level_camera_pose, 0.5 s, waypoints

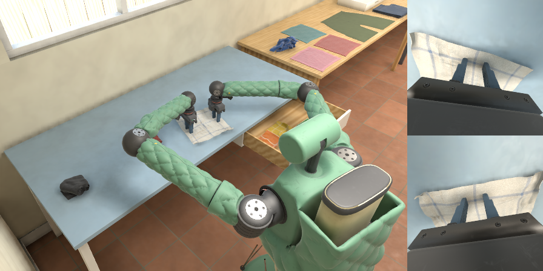R 65 1217 1547, 0 100 0, 54 0 -84, 35. L -94 1216 1445, 0 100 0, -54 0 84, 35. Base. Camera 2031, -1 66 75, 100 1 0
R516804637500600500554500416035 L477804611500600500446500584035 B500500500

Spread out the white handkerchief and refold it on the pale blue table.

R516805637 L477805611
